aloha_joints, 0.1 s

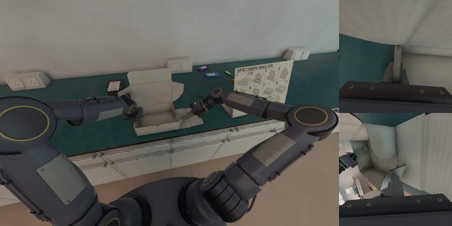R joints 60 38 62 100 -4 62 -1, 443 -188 52, 1 77 -64, -1 -64 -77, 0. L joints -23 31 -3 103 -43 36 48, 526 96 22, 40 -1 -91, -1 -100 0, 9. Torso joints 411. Base. Camera 49 -17 573, 65 -13 -75, -20 -98 0
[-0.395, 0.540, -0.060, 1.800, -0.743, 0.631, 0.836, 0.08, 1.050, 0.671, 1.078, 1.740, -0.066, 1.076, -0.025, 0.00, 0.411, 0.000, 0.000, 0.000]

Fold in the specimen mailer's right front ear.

[-0.404, 0.537, -0.071, 1.815, -0.766, 0.605, 0.852, 0.00, 0.951, 0.692, 1.048, 1.730, -0.074, 1.017, 0.029, 0.00, 0.411, 0.000, 0.000, 0.000]
